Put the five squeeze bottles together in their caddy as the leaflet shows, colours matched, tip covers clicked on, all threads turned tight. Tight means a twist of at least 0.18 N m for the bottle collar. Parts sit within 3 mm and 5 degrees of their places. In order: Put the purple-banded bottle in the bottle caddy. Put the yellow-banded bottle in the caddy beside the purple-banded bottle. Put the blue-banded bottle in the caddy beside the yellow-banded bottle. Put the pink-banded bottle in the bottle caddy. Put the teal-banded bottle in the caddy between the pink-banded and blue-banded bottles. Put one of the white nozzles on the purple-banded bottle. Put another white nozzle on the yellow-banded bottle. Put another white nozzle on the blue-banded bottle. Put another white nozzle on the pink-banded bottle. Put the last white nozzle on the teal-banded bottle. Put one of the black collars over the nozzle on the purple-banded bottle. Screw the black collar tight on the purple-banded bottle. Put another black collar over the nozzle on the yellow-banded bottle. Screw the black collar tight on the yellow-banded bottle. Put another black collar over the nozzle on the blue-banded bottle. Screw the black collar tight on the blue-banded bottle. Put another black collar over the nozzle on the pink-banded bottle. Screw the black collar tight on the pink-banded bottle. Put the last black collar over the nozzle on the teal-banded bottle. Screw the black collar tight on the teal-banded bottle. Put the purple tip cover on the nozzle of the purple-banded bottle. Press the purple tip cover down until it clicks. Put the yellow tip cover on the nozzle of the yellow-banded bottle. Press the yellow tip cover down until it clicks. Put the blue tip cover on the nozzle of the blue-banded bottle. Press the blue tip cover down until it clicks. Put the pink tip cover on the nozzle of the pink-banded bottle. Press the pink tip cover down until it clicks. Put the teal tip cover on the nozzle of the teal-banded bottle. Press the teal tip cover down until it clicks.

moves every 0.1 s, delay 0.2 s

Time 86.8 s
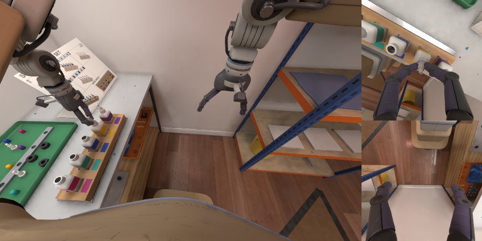C552 R535577323500600500401500511126t500426646i500574647e576502289 L406599328502600498454503589009t500512645i500486646e446502303

hold
L500499499
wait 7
Li500514494
Lt500496499i500507498
Lt500501500i500499500
Lt500502500i500498500
Lt500504500i500497500
L501498499
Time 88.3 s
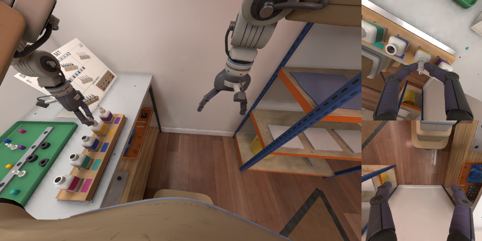C552 R535577323500600500401500511126t500426646i500574647e576502289 L406599328502600498454503589011t500513646i500485646e445503303

hold
Lt500502500
Lt500503500
L500490498t500506500i500496500
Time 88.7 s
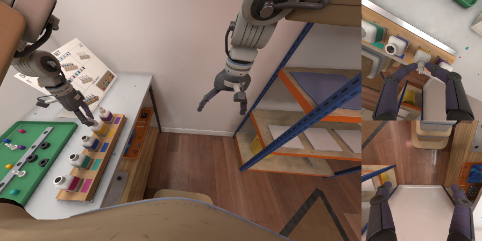C552 R535577323500600500401500511126t500426646i500574647e576502289 L406599328502600498454503589017t500516646i500483646e446502303

L500478498
L491476491
L475484481
L461498473
